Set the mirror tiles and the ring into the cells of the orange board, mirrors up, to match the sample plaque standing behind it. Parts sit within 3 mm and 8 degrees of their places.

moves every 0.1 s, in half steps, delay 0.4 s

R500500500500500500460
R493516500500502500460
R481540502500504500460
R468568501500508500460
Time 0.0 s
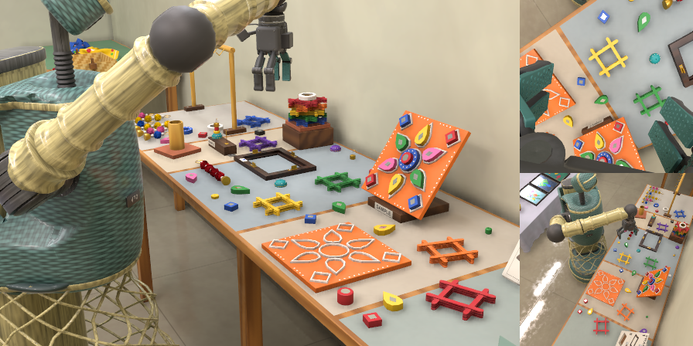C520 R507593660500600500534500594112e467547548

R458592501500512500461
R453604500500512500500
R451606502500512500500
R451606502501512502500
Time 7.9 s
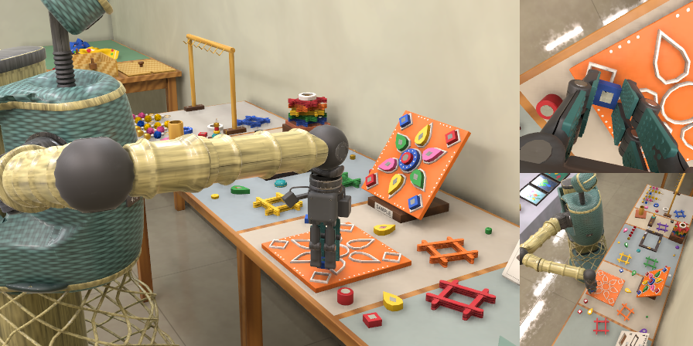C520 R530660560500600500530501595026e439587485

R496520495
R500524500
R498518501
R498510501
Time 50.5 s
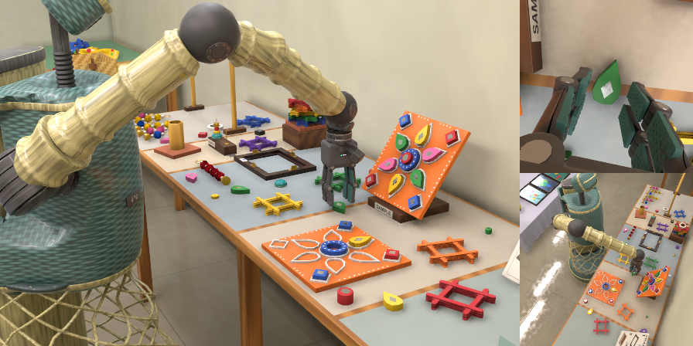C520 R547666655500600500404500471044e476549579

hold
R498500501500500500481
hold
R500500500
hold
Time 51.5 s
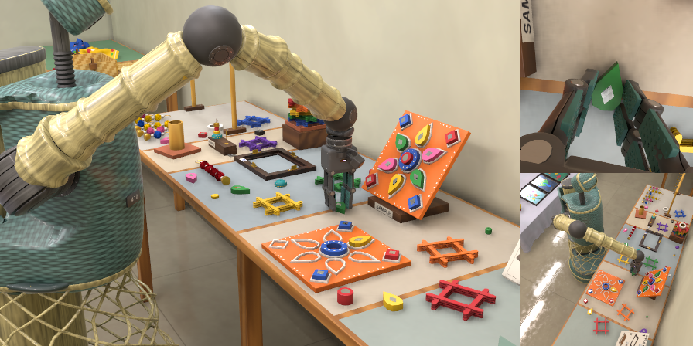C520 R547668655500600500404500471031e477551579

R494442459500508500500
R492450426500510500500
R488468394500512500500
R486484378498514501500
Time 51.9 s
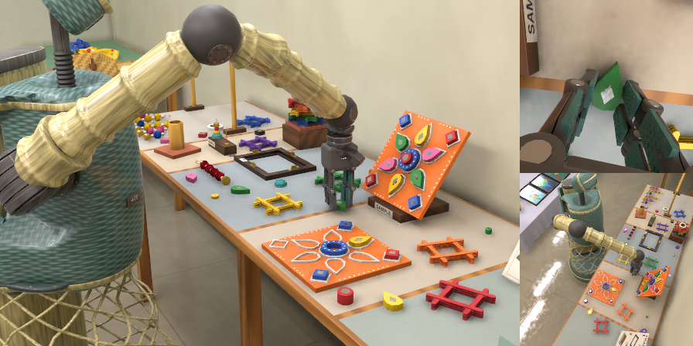C520 R548666655500600500404500471031e477550579

R484492375498514501500
R484496375498514501500
R485498374498514501500e455486426
R485500374498514501500e454488429
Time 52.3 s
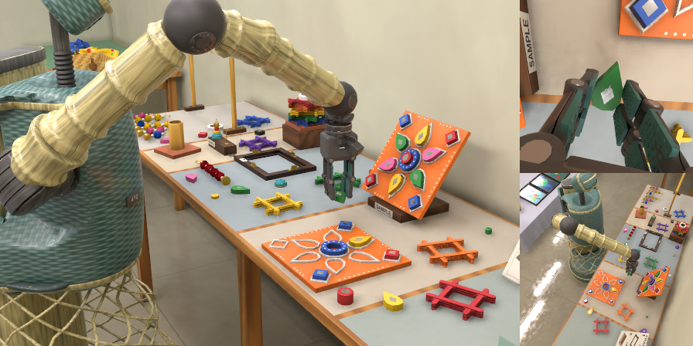C520 R546656640501600500402501478031e469542567

R484500375498514501500e455492426
R484502379500514500500e457496430
R485506386500514500500
R490510403498510501500
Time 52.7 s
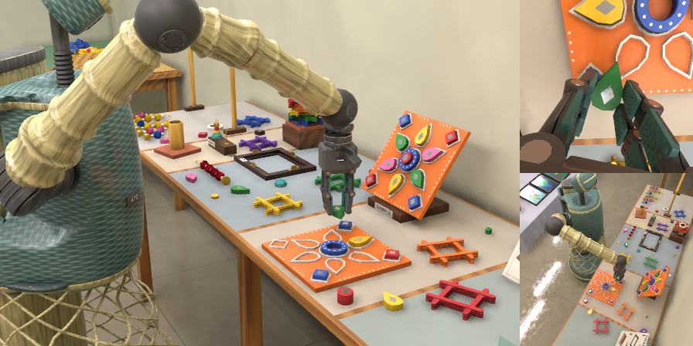C520 R542655612500600500401500489031e459539549

R491516422498508501500
R494520445498508501500
R495518466
R498512484499502498500
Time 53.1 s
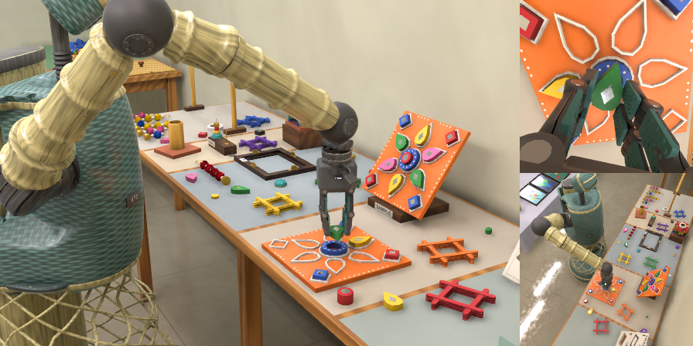C520 R538656586500600501400500500031e449538532

hold
hold
hold
hold
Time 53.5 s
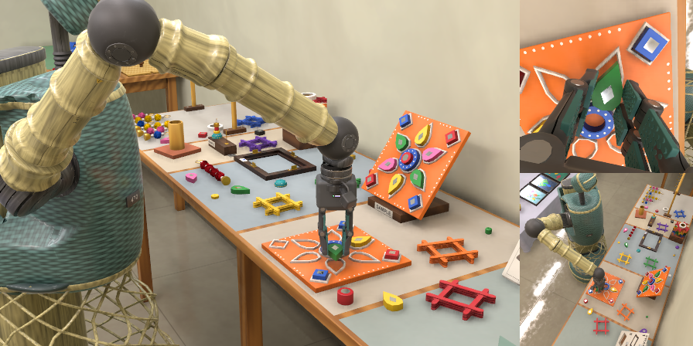C520 R537659573500600501400500505031e446540526

R501512504
R502526506
R502526503500498500500
R500518500
R497508500
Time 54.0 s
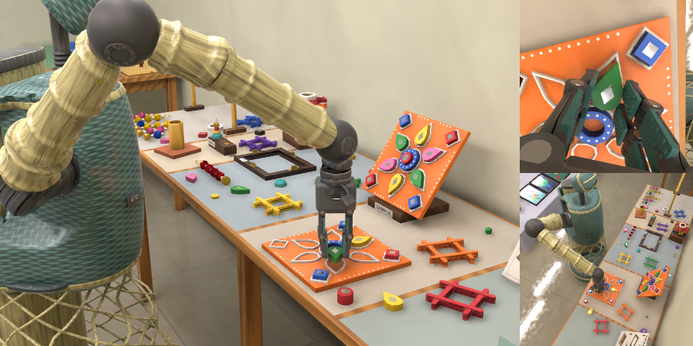C520 R537660572500600500400500505031e446540525

hold
R501500502
hold
R500500500500500500513
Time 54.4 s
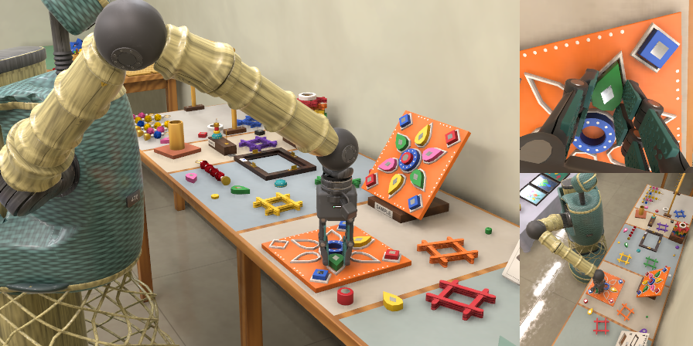C520 R537665572500600500400500504031e449542526

hold
hold
hold
R500496500
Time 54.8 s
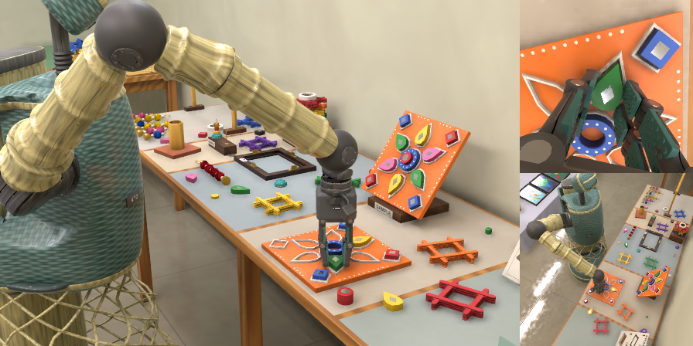C520 R537666573500600500400500504031e449542526

R500480500
R500462497500498500500
R502456473498486501500
R508464444498472501500
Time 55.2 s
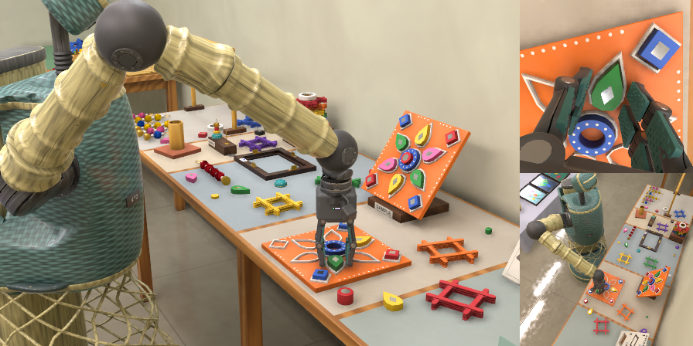C520 R537666573500600500400500504044e449542526

R512478416500462500500
R513490400500456500500
R512502403500458500500
R510512417500462500500
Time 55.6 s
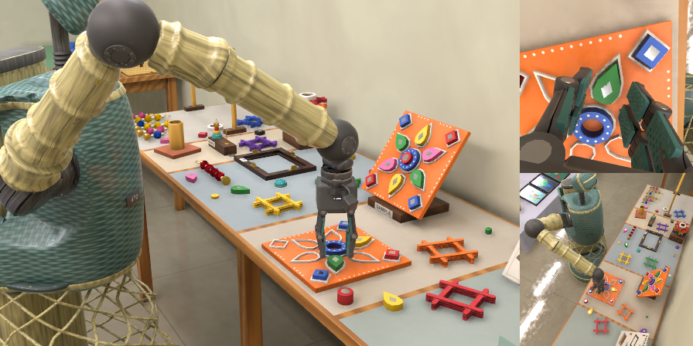C520 R537659570500600500400500500044e445540524

R508518441500472500500
R505520464500482500500
R501512482497490500500
R499504496
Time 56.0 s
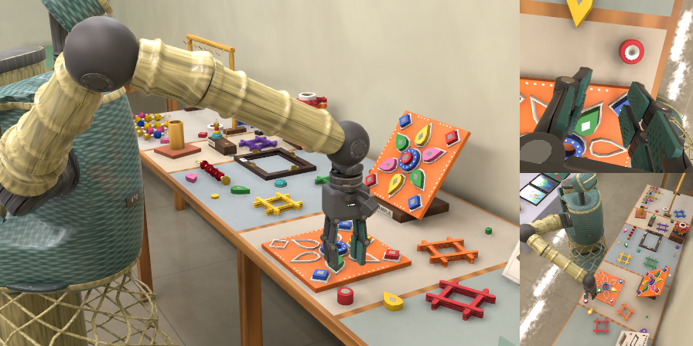C520 R540656550500600500405500469044e439548509

R500498503500500500500
hold
hold
R490504497
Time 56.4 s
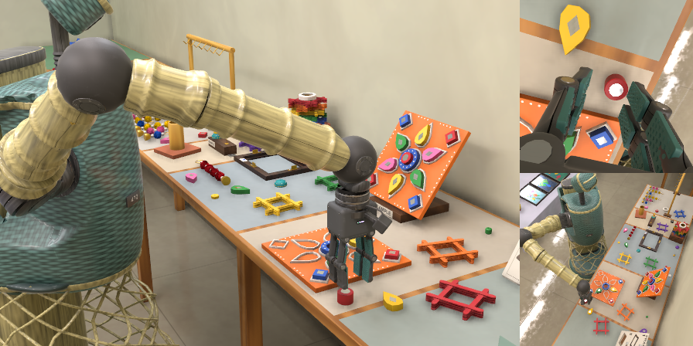C520 R541660541500600500411500455044e438553503

R482508493
R487516492
R495524496
R500526500
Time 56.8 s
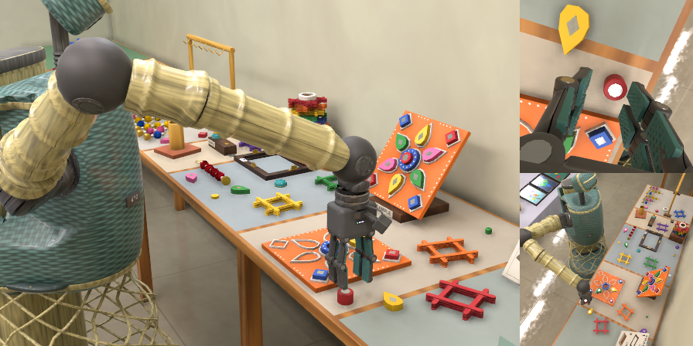C520 R541660541500600500411500455044e438553503

R501520502
R498510501
hold
hold
